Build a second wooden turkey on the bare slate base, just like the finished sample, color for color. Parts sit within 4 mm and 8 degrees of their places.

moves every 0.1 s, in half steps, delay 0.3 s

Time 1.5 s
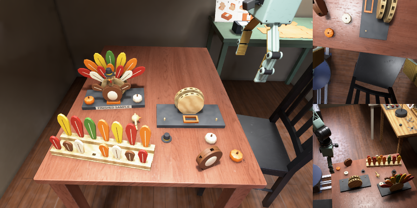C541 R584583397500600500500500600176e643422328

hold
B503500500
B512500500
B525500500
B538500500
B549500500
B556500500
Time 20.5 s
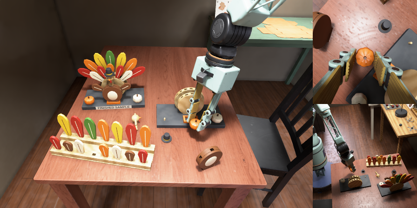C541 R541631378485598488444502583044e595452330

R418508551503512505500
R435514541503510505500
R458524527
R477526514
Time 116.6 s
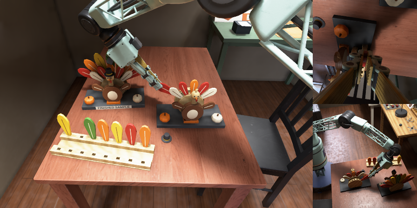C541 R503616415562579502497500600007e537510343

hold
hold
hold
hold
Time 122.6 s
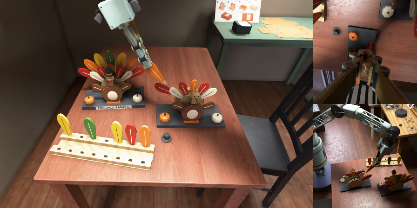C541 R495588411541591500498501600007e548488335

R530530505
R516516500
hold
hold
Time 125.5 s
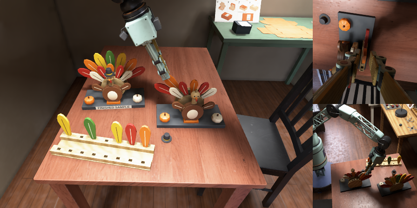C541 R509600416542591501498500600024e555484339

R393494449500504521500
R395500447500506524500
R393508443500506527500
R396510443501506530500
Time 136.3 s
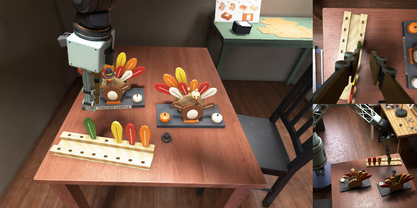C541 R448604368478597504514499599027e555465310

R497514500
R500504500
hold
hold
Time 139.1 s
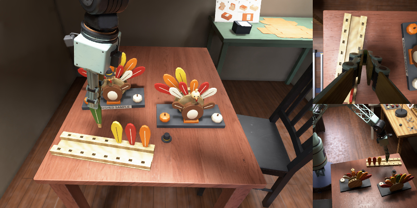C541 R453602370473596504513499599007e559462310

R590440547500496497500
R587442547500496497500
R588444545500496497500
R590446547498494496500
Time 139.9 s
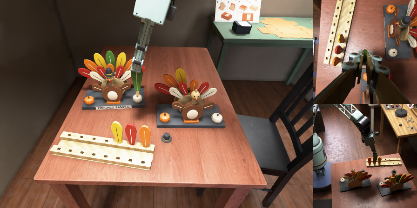C541 R489576389473596502507500600007e587446311

R596464552501494496500
R598470552500496497500
R600478553500496497500
R601496554500496497500
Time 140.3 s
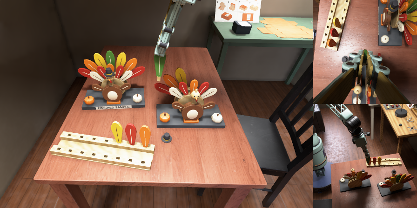C541 R509567399473596501503500600007e599442312

R597516553500496497500
R585546545500496497500
R565572535
R541586523501498496500
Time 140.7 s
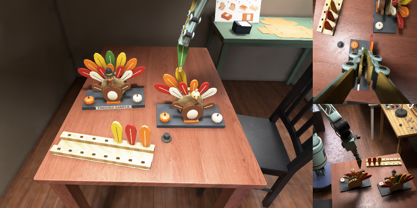C541 R529564410473596500500500600007e609440315

R522580511
R509564502
R502546501
R500524500
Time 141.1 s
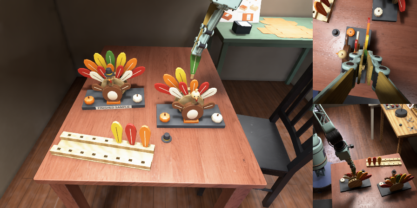C541 R542578416473596498497501600007e612443323

hold
hold
hold
R500510500500498500500
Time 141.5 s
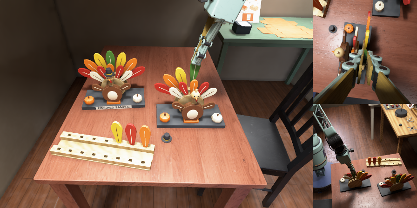C541 R542586417474597499498500600007e610445326

R500520500
R497522500
R496518499
R497516497
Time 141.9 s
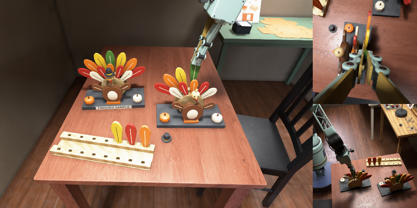C541 R542587416474597499497500600007e610445326

R500520497
R500524500
R500526500
R500518500
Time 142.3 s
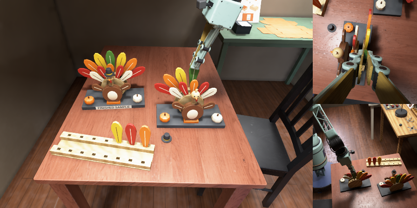C541 R542591416475597499497500600007e609446328

hold
R500504500
hold
R500504500500500500517
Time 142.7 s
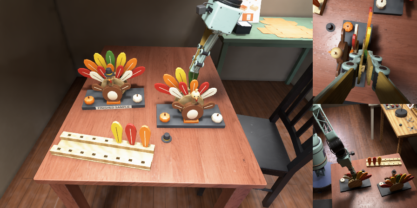C541 R542595416474597499497500600007e608447330

hold
hold
hold
R500494500
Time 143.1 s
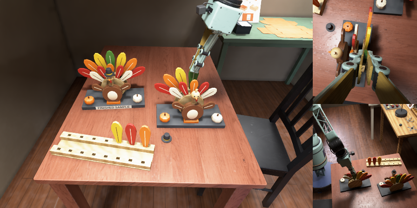C541 R542595416474597499497500600010e608447329

R500470500
R495444496
R475438480500502500500
R446456461498502499503
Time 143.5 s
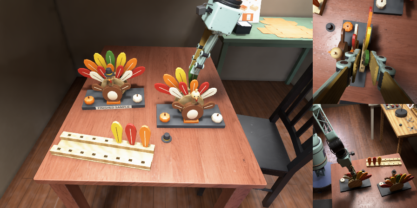C541 R542594416474597499497500600024e608447329

R425480443498504499500
R416494435500504500500
R411506432500504500500
R411512432499506502500
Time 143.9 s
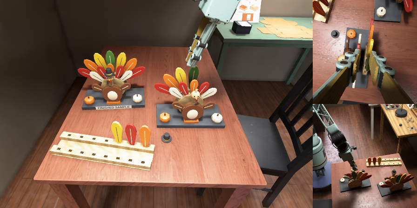C541 R535584411474597500498500600024e608444323

R411514432499506502500
R413516432499506502500
R411518432500506503500
R412522433499506504500
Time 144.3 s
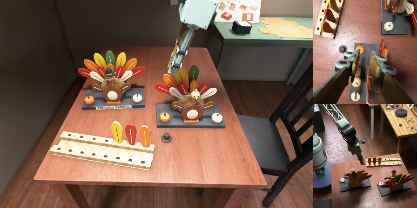C541 R516585397475597501503500600027e600443316

R412524433499506504500
R414528435497506503500
R414530435497506503500
R417534437
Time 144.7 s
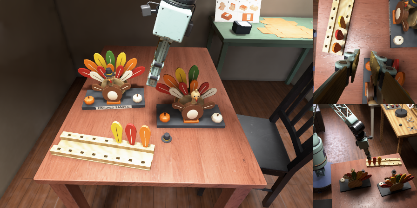C541 R498589383475597503507499600027e591444310

R420544440500504503500
R427550444500504503500
R442558454499504504500
R460560470
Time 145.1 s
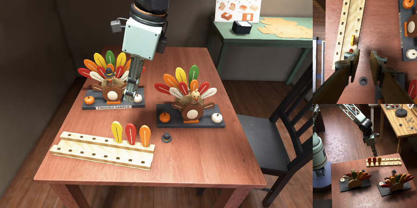C541 R480596370476597503511500599027e580448307

R481552486499502504500
R493540496
R500520500
hold
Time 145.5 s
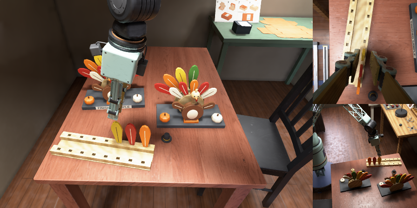C541 R470607361475597504514500599027e569453305

hold
R500500500500500500500
hold
hold
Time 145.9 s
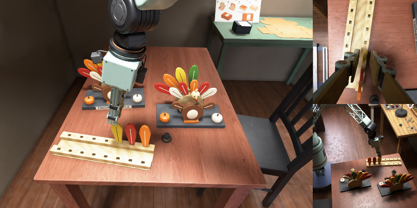C541 R469611361474597504514500599027e567455307

R501522498
R501544498
R500554500
R500540500
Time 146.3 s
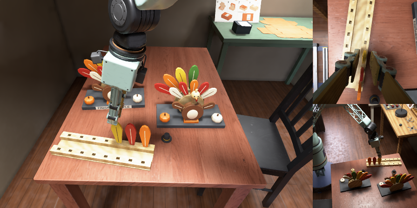C541 R469611361474597504514500599027e567455307

R500520500
R500508500
hold
R500500500500500500473
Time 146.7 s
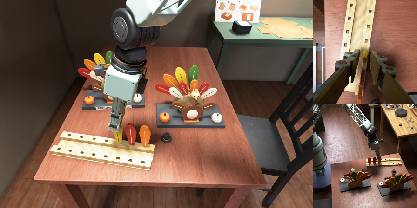C541 R469621361474597503514500599027e563459309

hold
hold
hold
hold
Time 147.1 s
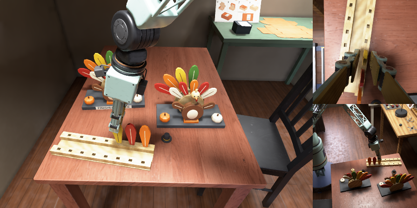C541 R469621361474597504514500599023e562459309

hold
R500494500
R500472500
R502442501
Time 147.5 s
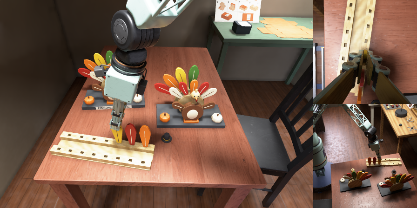C541 R469621361474597504514500599007e562459309

R509416505
R518404510497498500500
R535402518496496499500
R550406528494496500500
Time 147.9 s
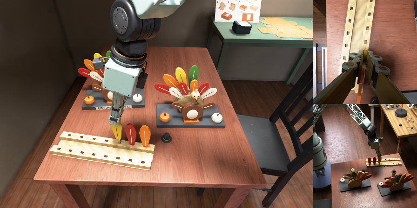C541 R469613361474596504514500599007e565456308

R565414535493496502500
R575422542493496502500
R581432547493496502500
R585440548493496502500
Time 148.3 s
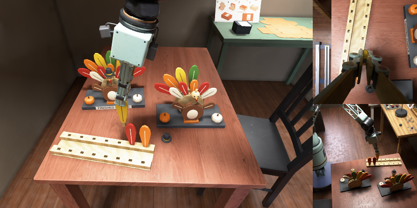C541 R477593365473596502512502599007e577448304

R590448549495496503500
R593454552496496505500
R594460553496494507500
R596464555496494507500
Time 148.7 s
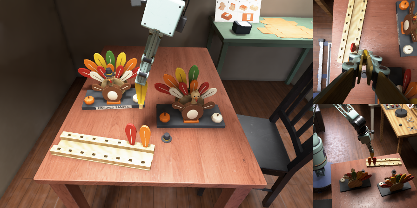C541 R494579375470595497509506599007e592442305

R597472556498496509500
R599476557499496507500
R599482557501496508500
R600488559502496510500
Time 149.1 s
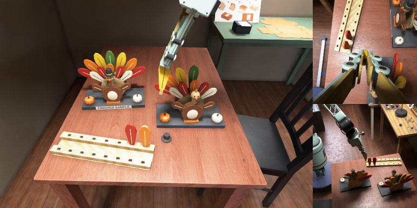C541 R514571386463593494505509599007e605438307

R599498560504496511500
R599504560504496511500
R596514560505498510500
R595526559506498511500
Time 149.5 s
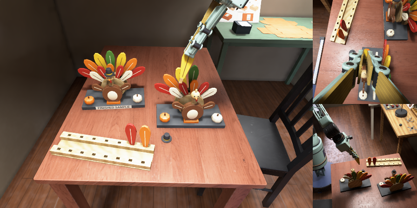C541 R534567398456589493501509600007e617436310

R584546555508498509500
R570562551508498509500
R541572538508500507500
R516574524507500504500
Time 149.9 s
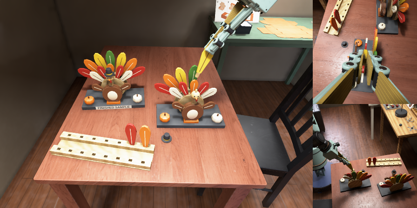C541 R554571410448585495498505600007e627437317

R498562511
R492544503503502500500
R491522498
hold
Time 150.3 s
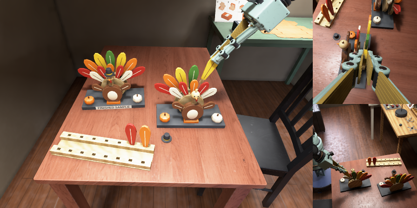C541 R562585417443582497496501600007e631442328

R500498500
hold
R500502500
R496508499
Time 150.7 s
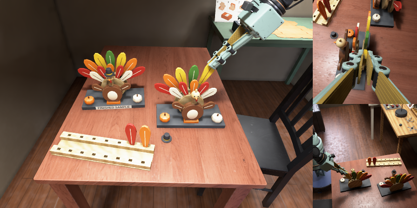C541 R560590417443582498497500600007e629444331

R493516499
R490518499
R490516499
R493514499
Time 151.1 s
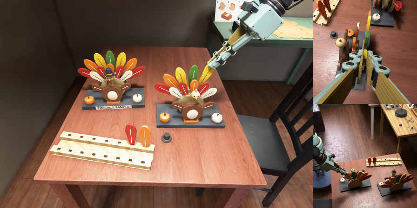C541 R560591417443582498497500600007e629444331

R494516500
R493522499
R491526498
R493518499
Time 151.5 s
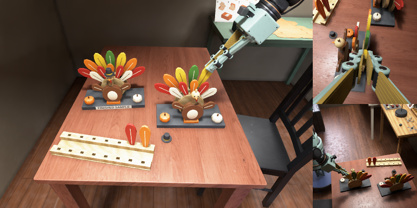C541 R558594417443582498497500600007e628445333

hold
hold
hold
R500502500500500500517
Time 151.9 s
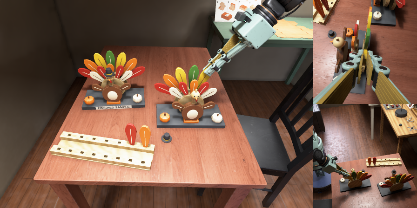C541 R557598417442582498497500600007e627447336

hold
hold
hold
hold
hold
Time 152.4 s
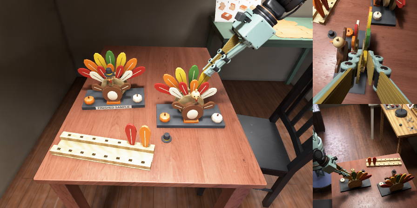C541 R557598417442582498497500600017e627447336

R504486501
R513460501
R508444488501500498500
R485446466500502494500
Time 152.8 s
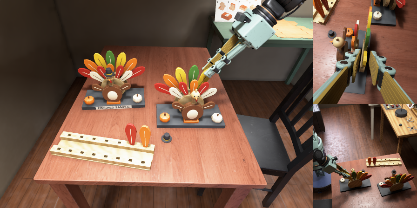C541 R557598417442582498497500600024e627447336

R452466445499502492503
R433484431498504490500
R423498427499504489500
R420504424499504489500
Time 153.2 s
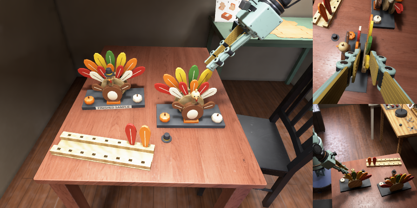C541 R556587413444583499498500600024e628442328

R419506426499506489500
R420510427499506489500
R420512427499506489500
R419514429498506487500
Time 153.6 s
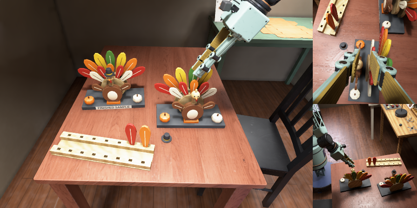C541 R540587398451587501502500600027e620438316

R419518429496506489500
R422522429496504489500
R423526430499504489500
R422528431499506489500
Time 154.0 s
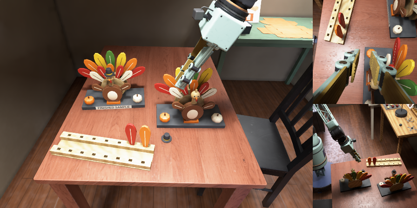C541 R523590383460592503507500600027e611436307

R423534433498506490500
R428544437498504493500
R440552447498504493500
R458554460498502496500
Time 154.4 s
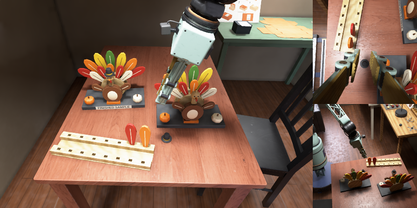C541 R507595368469595504511500599027e599438302

R474554478498502499500
R489546491
R497530497499500502500
hold
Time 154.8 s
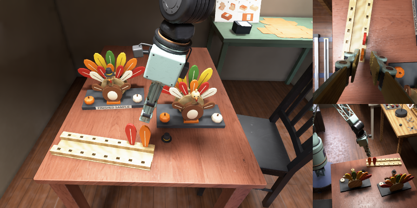C541 R496606358475597504514499599027e586443301

hold
hold
hold
R503524500
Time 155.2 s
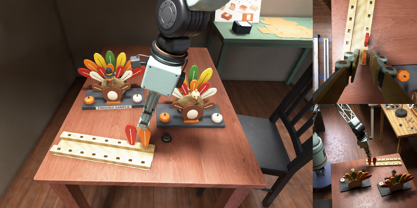C541 R495611357474597504514500599027e581445303

R503544500
R500552500
R500538500
R500520500
